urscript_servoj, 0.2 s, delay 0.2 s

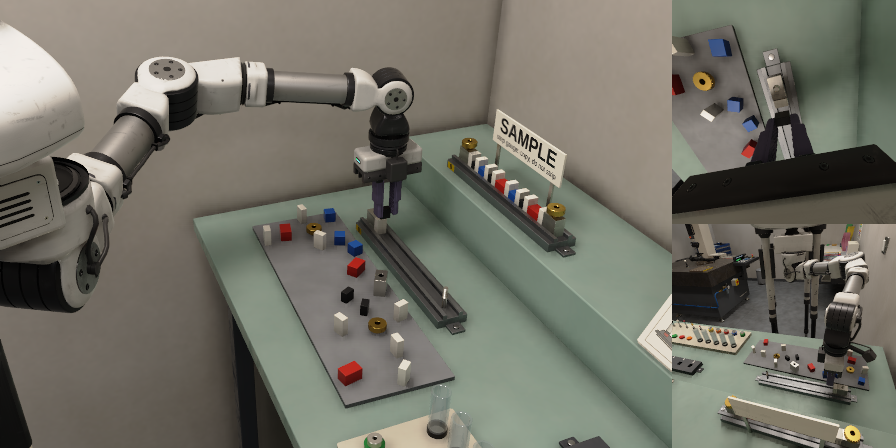R joints -40 103 101 73 74 83 -101, 860 40 80, 1 0 -100, 94 -35 1, 19. Torso joints 630. Base. Camera 5 -752 751, 58 63 -52, 74 -67 1
servoj([-0.6926, 1.7995, 1.7665, 1.2774, 1.2964, 1.4418, -1.7627])
rq_move(211)
set_torso([0.630])
set_base([0.000, 0.000, 0.0000])

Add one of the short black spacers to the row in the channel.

servoj([-0.6909, 1.7629, 1.7948, 1.2863, 1.3234, 1.4017, -1.7708])
rq_move(229)
set_base([0.000, 0.000, 0.0001])
